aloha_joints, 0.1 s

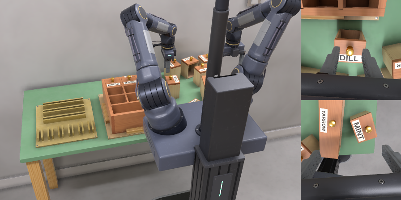R joints 6 3 5 126 -26 54 14, 320 -258 245, 0 0 -100, 1 -100 0, 110. L joints -12 52 19 85 -39 60 135, 497 9 172, 0 0 -100, 100 -9 0, 40. Torso joints 576. Base. Camera -1039 509 1147, 78 -21 -59, -26 -97 0
[-0.217, 0.914, 0.331, 1.488, -0.678, 1.047, 2.359, 0.36, 0.110, 0.045, 0.087, 2.204, -0.448, 0.935, 0.245, 1.00, 0.576, 0.000, 0.000, 0.000]

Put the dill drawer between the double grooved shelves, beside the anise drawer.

[-0.264, 0.940, 0.325, 1.464, -0.667, 1.046, 2.406, 0.36, 0.110, 0.045, 0.087, 2.204, -0.447, 0.935, 0.244, 1.00, 0.576, 0.000, 0.000, 0.000]
